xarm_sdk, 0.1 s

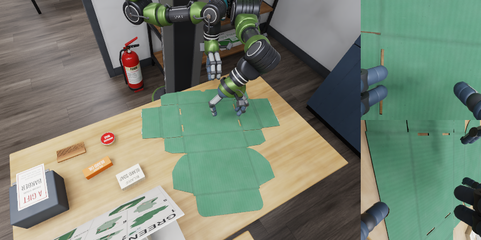R 392 38 922, 73 -3 -68, 68 -2 73, 70, tips 0 -44 144, 12 43 145, -12 43 145. L 561 51 905, 10 1 -99, -3 -100 -2, 70, tips 0 44 144, 12 -43 145, -12 -43 145. Base. Camera 991 -194 1517, -56 10 -82, 15 99 1
right.set_servo_cartesian([391.6, 38.1, 922.0, 133.2, 0.2, 88.1])
right.set_gripper_position(471)
right.move_thumb(0.0, -43.9, 143.8)
right.move_index(11.5, 43.1, 145.4)
right.move_middle(-11.5, 43.1, 145.4)
left.set_servo_cartesian([561.2, 51.3, 905.0, -179.0, -6.0, -2.1])
left.set_gripper_position(471)
left.move_thumb(0.0, 44.0, 144.0)
left.move_index(11.5, -43.0, 145.0)
left.move_middle(-11.5, -43.0, 145.0)
base.move(0.0, 0.0, 0.0)

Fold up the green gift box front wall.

right.set_servo_cartesian([391.3, 38.7, 914.7, 133.2, 0.1, 88.1])
right.move_thumb(0.0, -43.9, 143.7)
right.move_index(11.5, 43.0, 144.8)
right.move_middle(-11.5, 43.0, 144.8)
left.set_servo_cartesian([560.8, 51.4, 896.1, -179.0, -5.9, -2.1])
left.set_gripper_position(473)
left.move_thumb(0.0, 44.1, 143.9)
left.move_index(11.5, -43.1, 144.9)
left.move_middle(-11.5, -43.1, 144.9)
base.move(0.1, 0.0, 0.0)
